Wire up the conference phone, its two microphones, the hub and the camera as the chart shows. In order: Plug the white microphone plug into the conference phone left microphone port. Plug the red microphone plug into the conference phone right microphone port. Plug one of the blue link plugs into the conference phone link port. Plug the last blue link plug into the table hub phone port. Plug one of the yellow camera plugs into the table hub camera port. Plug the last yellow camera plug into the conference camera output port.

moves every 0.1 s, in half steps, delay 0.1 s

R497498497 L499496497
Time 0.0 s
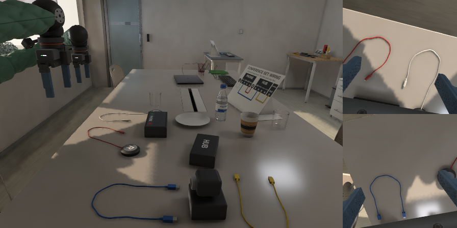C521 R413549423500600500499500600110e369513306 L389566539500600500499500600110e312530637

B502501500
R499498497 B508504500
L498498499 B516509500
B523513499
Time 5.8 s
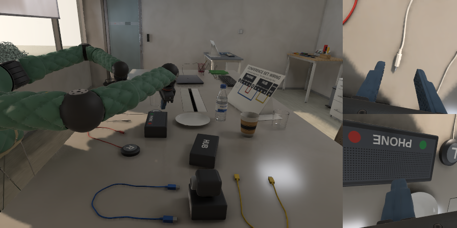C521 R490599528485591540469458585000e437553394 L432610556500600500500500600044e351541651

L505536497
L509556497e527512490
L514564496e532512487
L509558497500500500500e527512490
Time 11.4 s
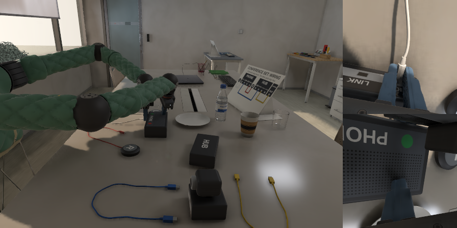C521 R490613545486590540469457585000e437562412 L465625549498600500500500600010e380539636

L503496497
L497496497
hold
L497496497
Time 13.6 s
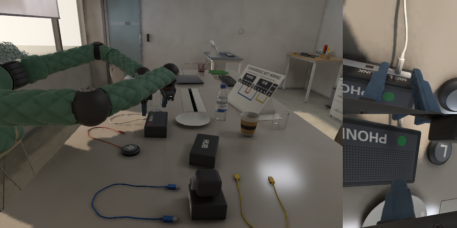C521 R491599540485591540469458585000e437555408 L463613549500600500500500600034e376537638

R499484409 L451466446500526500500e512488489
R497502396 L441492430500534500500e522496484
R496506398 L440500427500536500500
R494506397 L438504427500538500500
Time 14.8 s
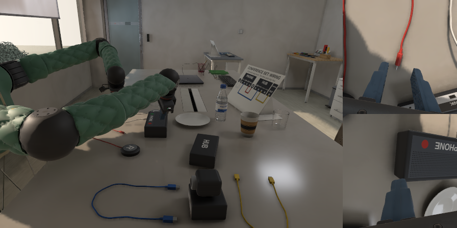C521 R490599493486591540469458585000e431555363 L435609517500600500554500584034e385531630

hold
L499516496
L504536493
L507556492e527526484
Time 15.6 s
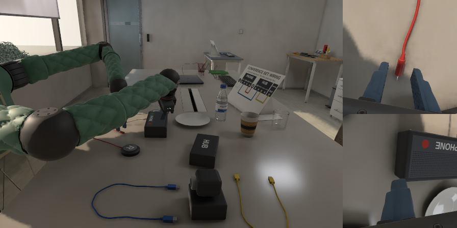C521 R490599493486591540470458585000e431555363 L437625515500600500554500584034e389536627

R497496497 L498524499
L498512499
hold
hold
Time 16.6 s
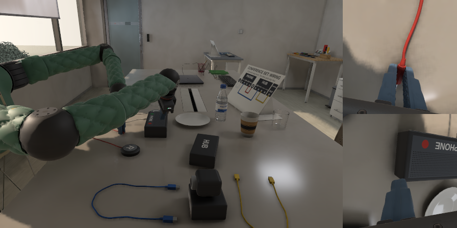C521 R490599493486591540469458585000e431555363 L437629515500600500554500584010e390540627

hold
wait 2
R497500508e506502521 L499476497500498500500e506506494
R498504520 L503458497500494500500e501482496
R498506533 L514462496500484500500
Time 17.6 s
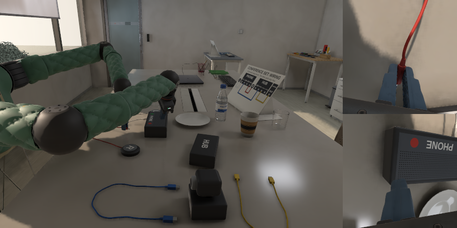C521 R490603504486591540470458585000e433556371 L443623514499600500536500593010e391536626

R496538539 L530498491501470498500
R498540518e506528532 L531498489501472498500
R498532506e506520521 L531498489500474500500
R497524497 L528500490500476500500e523506476
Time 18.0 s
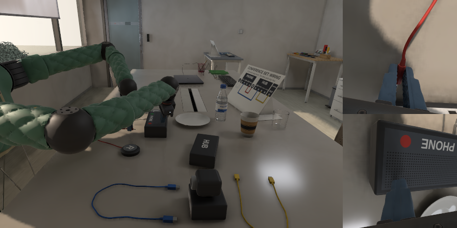C521 R490611511486591540470458585000e435560378 L450623513500600500515500599010e395536622

R497522497 L527504494500478500500e520510479
R499512497 L531494496501484498500
R498516499 L527500496500490500500
R498518499 L518500497
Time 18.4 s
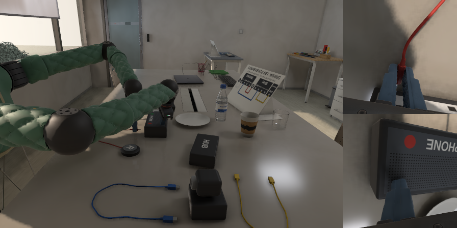C521 R489613511486590540469457585000e435561378 L456624512500600500501500600010e398536619

hold
hold
hold
L505498497
L511498499
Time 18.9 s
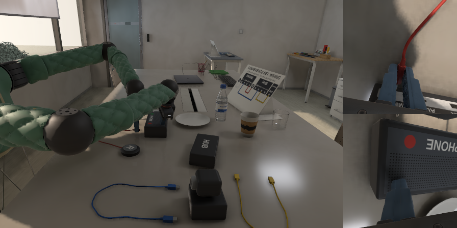C521 R489613511486590540469457585000e435561378 L458624512500600500501500600010e399536618

L511498499
L511496499
L509496497
L509496499
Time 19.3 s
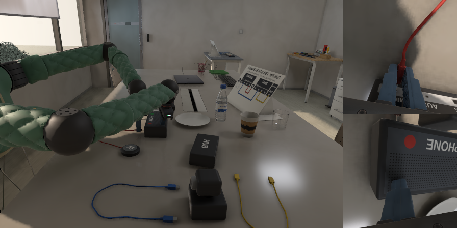C521 R489613511486590540469457585000e435561378 L460624512500600500500500600010e400537617

hold
hold
L501496498
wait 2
L507496498
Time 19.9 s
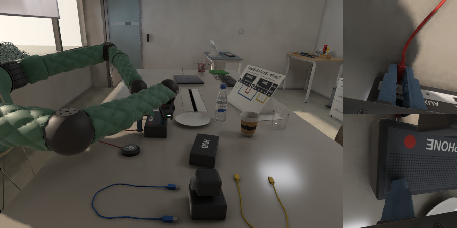C521 R489613511486590540469457585000e435561378 L461624512499600500501500600010e400537617

L513496498
L518496497
L515496499
L515496499
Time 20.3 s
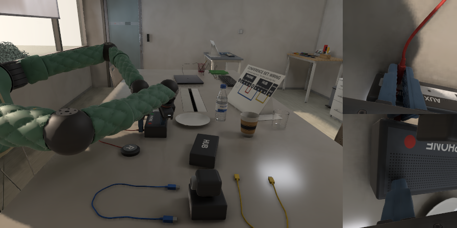C521 R489613511486590540469457585000e435561378 L463624512498600500500500600010e401537616

L515498499
L511496499
hold
hold
L504496499
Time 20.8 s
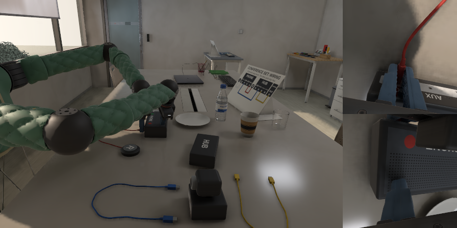C521 R489613511486590540469457585000e435561378 L464624512498600500501500600010e401537616

L498496499e504500495
Le504500495
hold
hold
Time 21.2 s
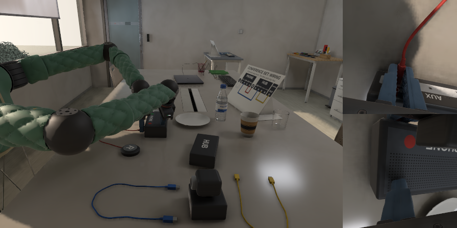C521 R489613511486590540469457585000e435561378 L464624512499600500501500600010e401537616

L499496497
R499516497 L499496497500500500524
R499506497
R498492499
R498472499
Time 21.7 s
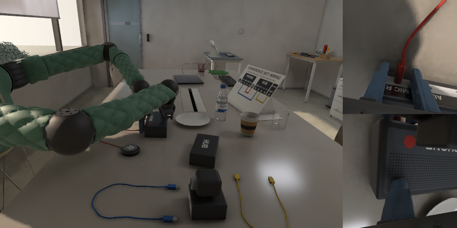C521 R489613511486590540470457585000e435561378 L464624512499600500500500600034e401537616

R498454499 L496496499
R497460497 L494496498501500498500
L494496498
hold
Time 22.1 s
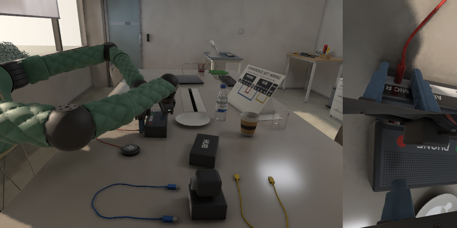C521 R489607511486591540470458585000e435558378 L464624512500600500501500600034e401536616

hold
R498498499
hold
hold
R496496499
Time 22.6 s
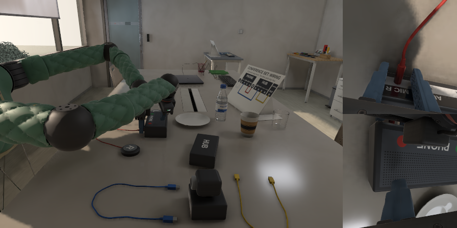C521 R489607511486591540470458585000e435558378 L464624512500600500500500600034e401536616

hold
hold
hold
R501474490500500500540 L496476499
R506452477500500500540 L492452499
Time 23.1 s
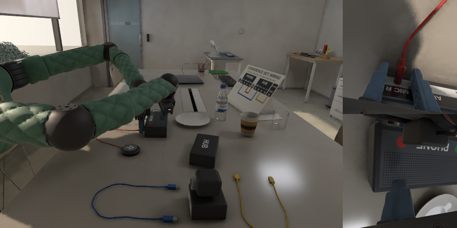C521 R489607511486591540469458585000e435558378 L464624512500600500500500600034e401536616

R509438453498502499540 L490424499e494474500
R508446431494506498540 L490416505498502499500e489470503
R509470404491510497521 L510426528491506501500
R508498387486514497500 L530448556484512503500
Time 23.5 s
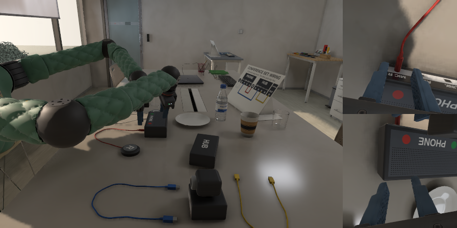C521 R491597502487591538471459587041e433552372 L462611512500600500501500600034e398530618

R509514385486516497500e476492431 L544472576480516504500
R510518381484516497500e476490433 L550480584478518503500e463536542
R507516378484516497500e473494434 L552484585476518503500e470534534
R505514377484516499500e472494438 L551480582476518503500e479532525
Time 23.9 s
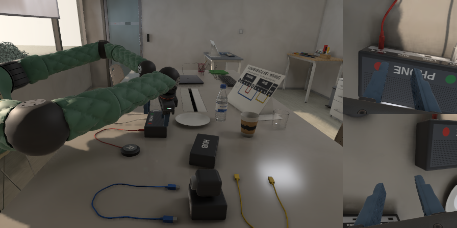C521 R493599479493595530480469593044e428548355 L471604527497599486511514598034e388535628

R505514377484516499500e471496440 L550484584478518503500e485536518
R506516380484516499500e471498446 L551482582480518504500e494532511
R507516378484516499500e471500448 L549484580480518504500e503530503
R505516377484516499500e470500450 L543484573480516504500e512524496
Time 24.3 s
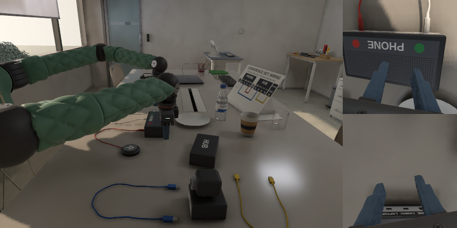C521 R495602454498598520491480598044e420546340 L481601544492595471523531592034e382540634

R504514381485516499500e474500458 L530488554486512504500
R504512379485516499500e472502457 L521488539491508503500
R504514381485516501500e476502465 L511492516
R502512391485516501500 L503494503500502500500
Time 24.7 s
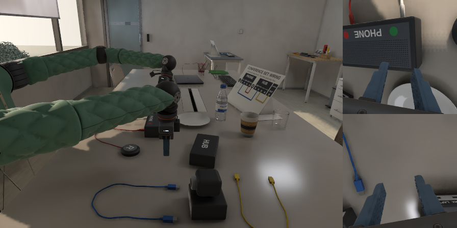C521 R496606428500600509502491600044e412545328 L489599557486591461531542585034e382544634

R504510413487512500500 L498498499
R501504439492508499500
R499502470
R500498487498502499500
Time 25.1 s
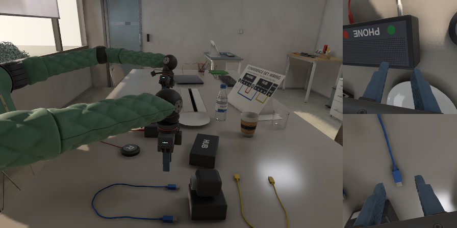C521 R497609410500600501511499599044e407544321 L490598558485591461531542585034e382544634

hold
R497498501
R498502499500500500494
R503516499500506500500
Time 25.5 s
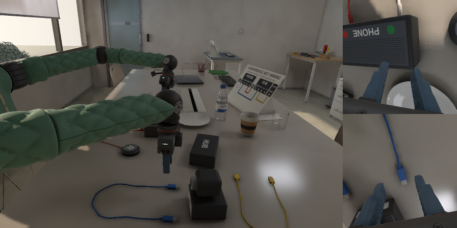C521 R497609409500600500512500599044e406544320 L490599558485591461531542585034e383544634

R507536498500512500500
R511558497500520500500
R514566496500522500500e520532521
R509560497500518500500e518526521
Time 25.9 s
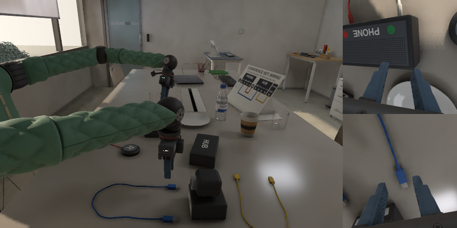C521 R499616409500600500520500598038e408548321 L490598558485591461531542585034e383544634

R505548497501512498500
R500538500
R498524499
R498510499
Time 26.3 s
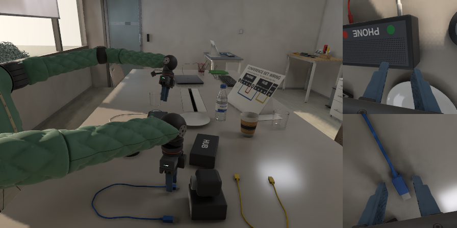C521 R501628409500600500529500596038e409551323 L490598558485591461531542585034e383544634

R499502497
hold
hold
R498500499500500500462
hold
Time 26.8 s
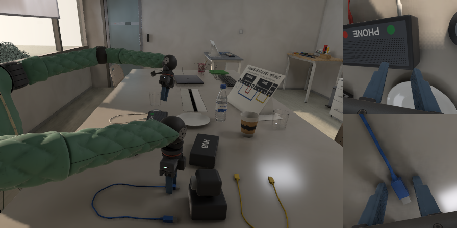C521 R501629409500600500529500596038e409552323 L490598558485591461531542585034e383544634

hold
hold
R499500497
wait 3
R498478506 L497496497500500500466
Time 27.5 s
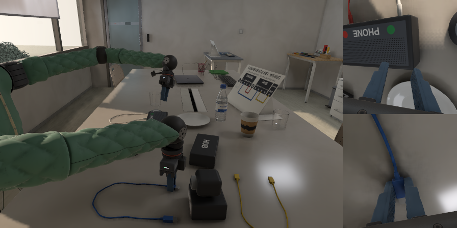C521 R501629409500600500529500596015e409552323 L490598558485591461531542585034e383544634

R498460518500498500500
R499458554500496500500
R498474588500494500500 L498496499
R497488604500494500500
